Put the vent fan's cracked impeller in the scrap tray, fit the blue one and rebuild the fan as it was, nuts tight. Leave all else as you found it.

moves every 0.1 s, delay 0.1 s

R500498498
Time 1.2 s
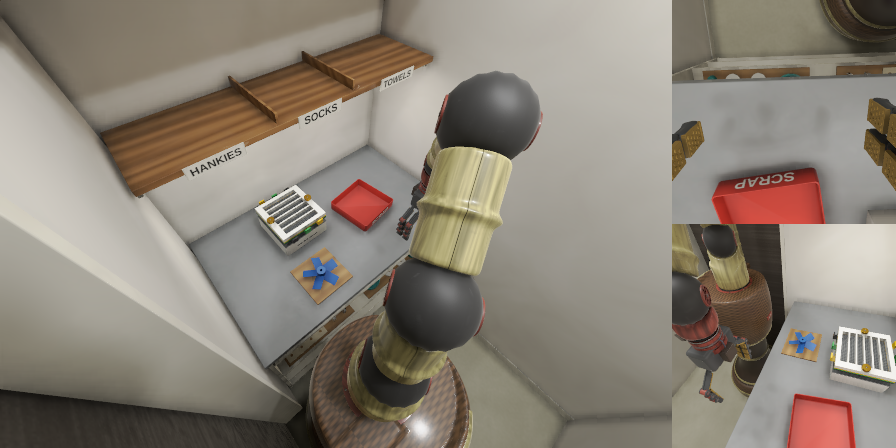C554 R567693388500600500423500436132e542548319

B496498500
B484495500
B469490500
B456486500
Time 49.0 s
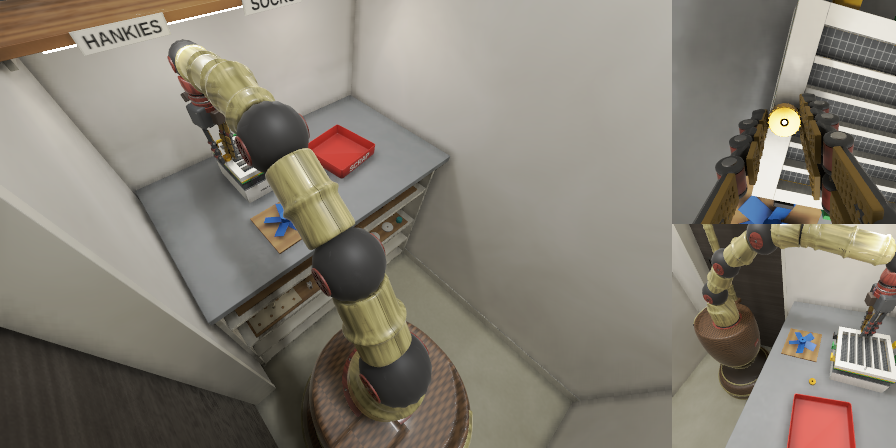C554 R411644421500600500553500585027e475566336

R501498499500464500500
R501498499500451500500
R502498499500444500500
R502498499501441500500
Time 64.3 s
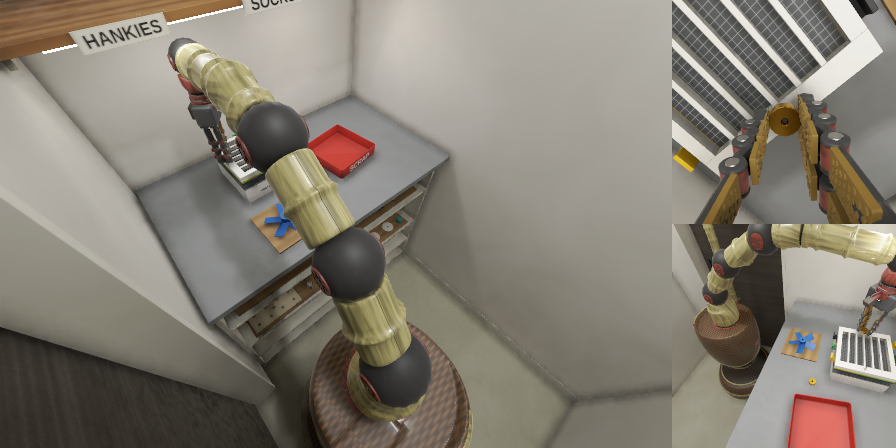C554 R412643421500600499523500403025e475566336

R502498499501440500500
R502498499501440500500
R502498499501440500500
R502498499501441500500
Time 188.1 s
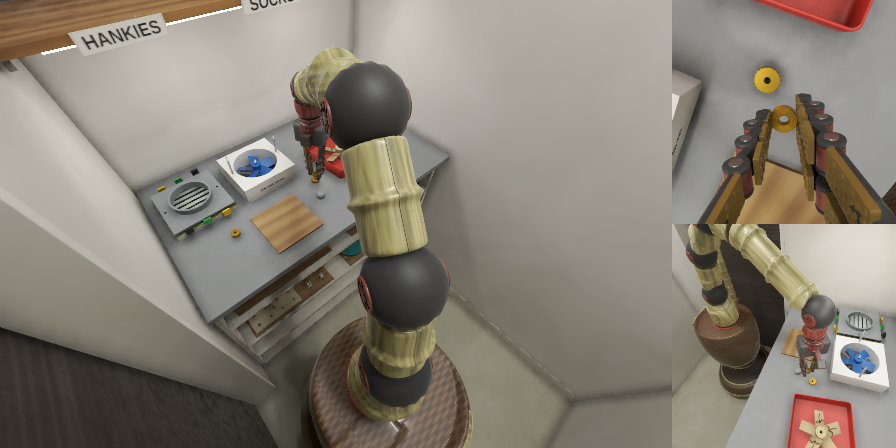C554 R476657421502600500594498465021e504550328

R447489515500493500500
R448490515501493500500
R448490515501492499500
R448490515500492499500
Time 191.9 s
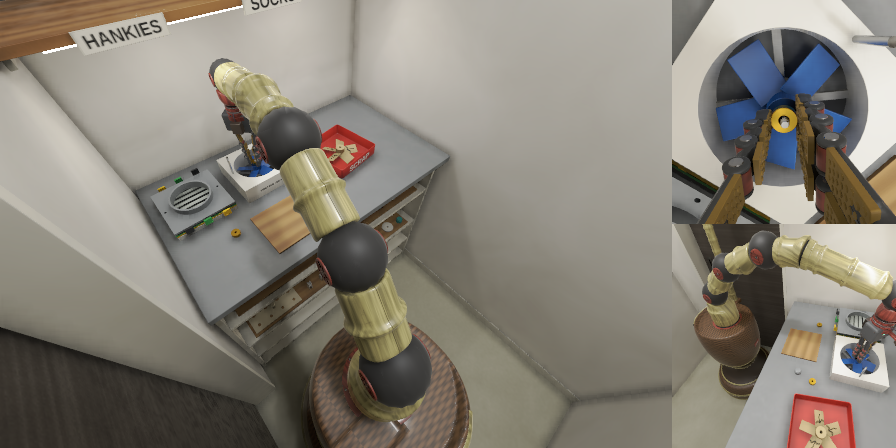C554 R428660435502600500599498488021e480573345

hold
hold
hold
hold
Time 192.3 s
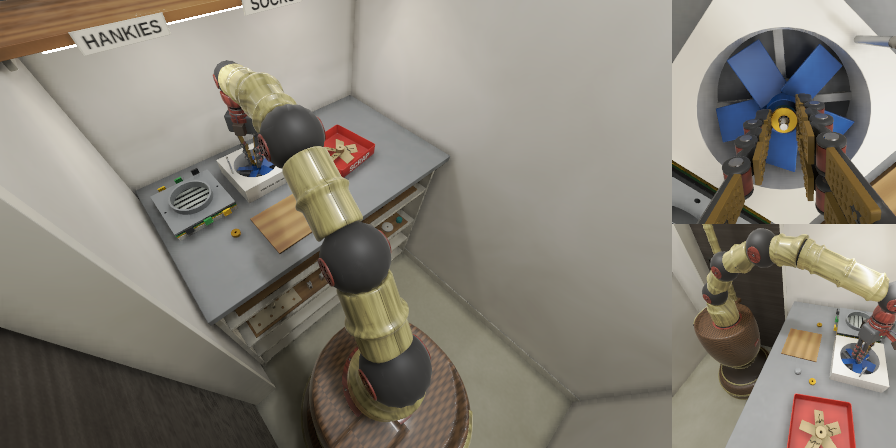C554 R428661435500600500599500488021e480572345

hold
R501498500500500500521
hold
hold
hold
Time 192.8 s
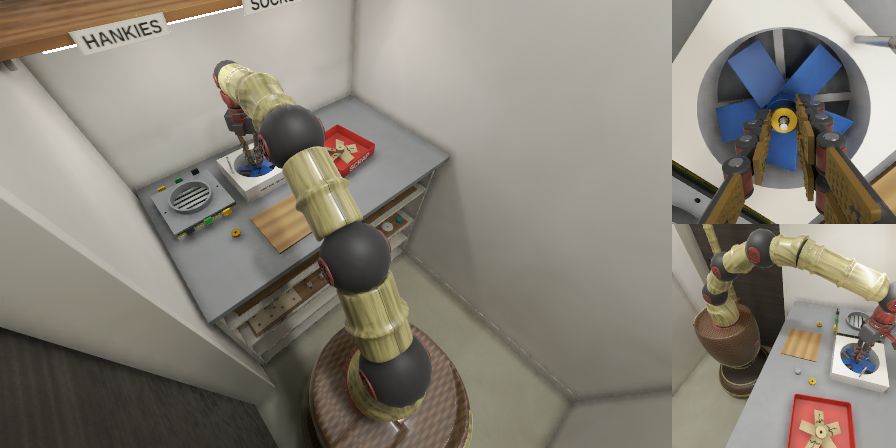C554 R428660436500600500599500488025e480572345

hold
hold
hold
hold
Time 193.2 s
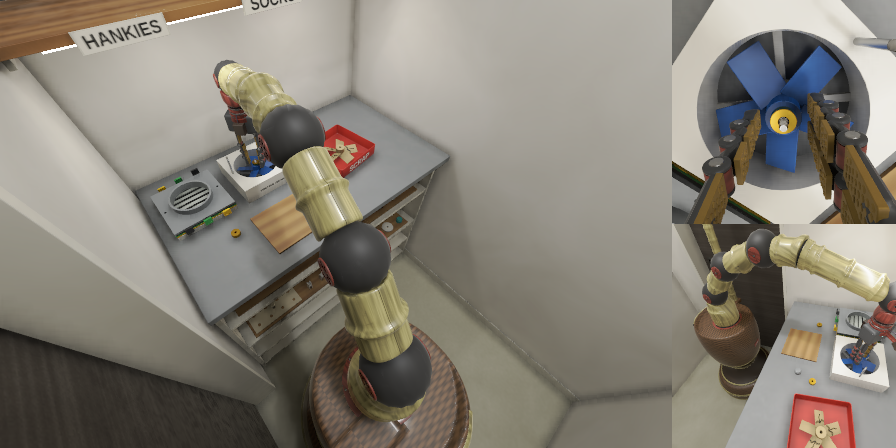C554 R428661436500600500599500488043e480572345

R501497498
R501489498
R501480498
R507475496
R516479492
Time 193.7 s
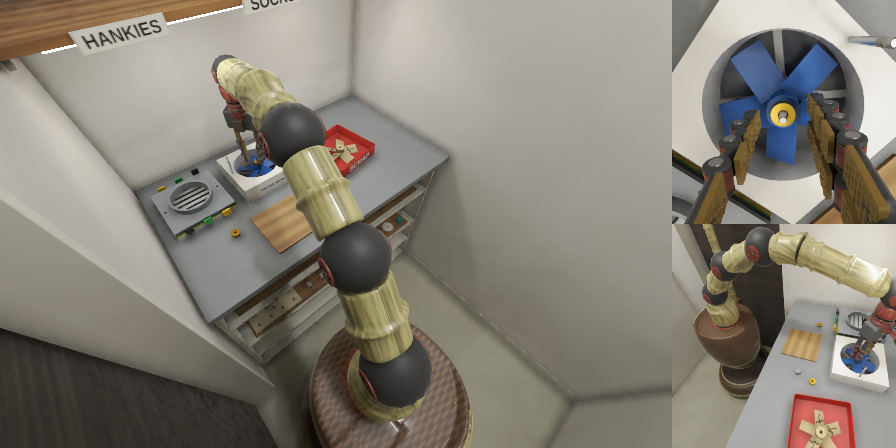C554 R429655435500600500599500488042e481570343

R531488485500499501500
R542498480
R550504475500498500500
R553505475
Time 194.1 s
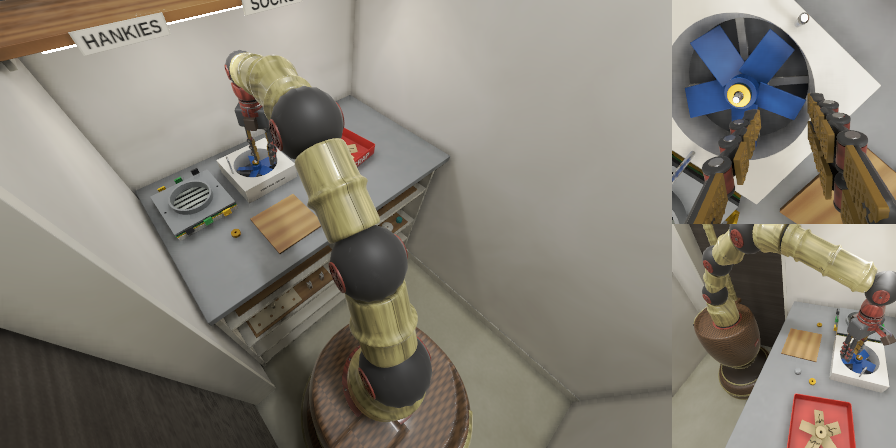C554 R444653428499600501599501489042e491559335

R553505474499498499500
R553506475499498499500
R553509475
R552512475500499500500
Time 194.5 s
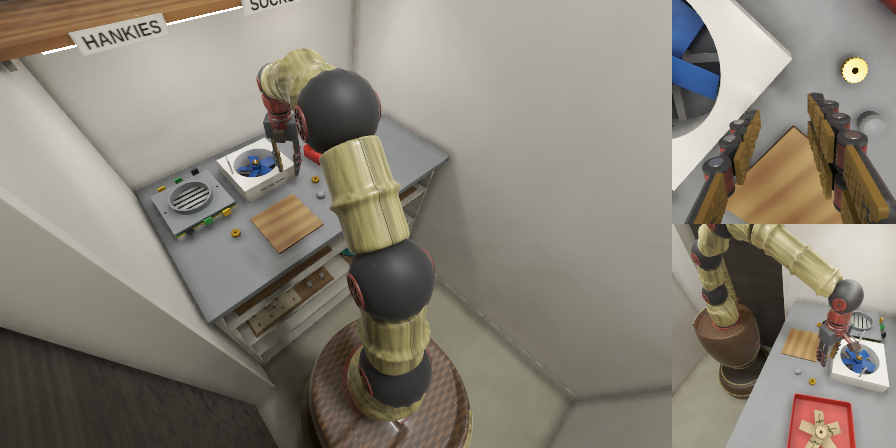C554 R465657418499600500600501492042e502549326

R549514476500498500500
R544516478
R534513483
R523509488
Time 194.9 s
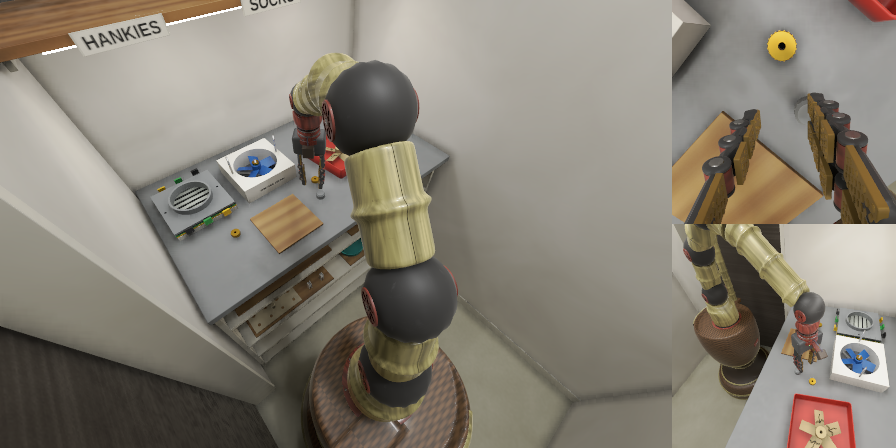C554 R482663410499600501600501493042e509545319

R511503494
hold
hold
R500498499
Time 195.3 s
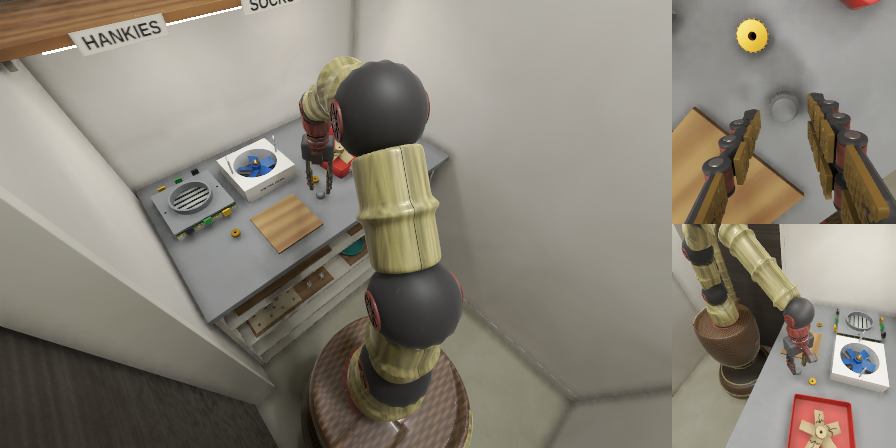C554 R485664408499600500600501493042e511545318

hold
hold
R500505499500499499500
R500511499
R500517499
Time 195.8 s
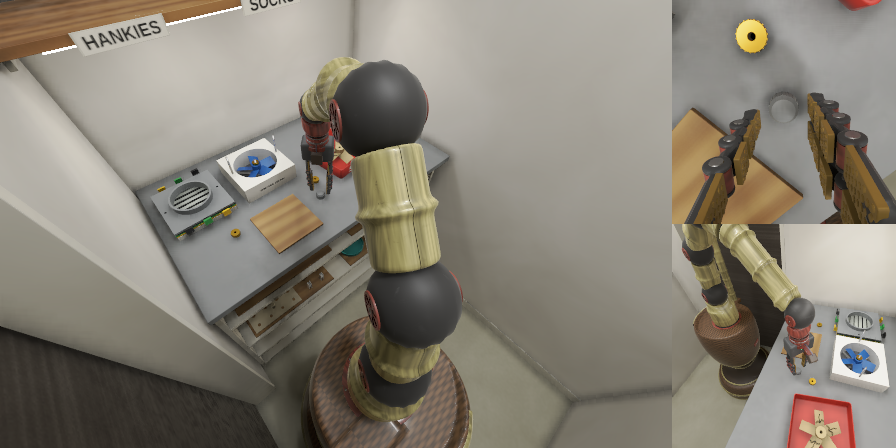C554 R485667408500600500600500494042e510546320

R500517500500500500500
R500514499
R500510499
hold
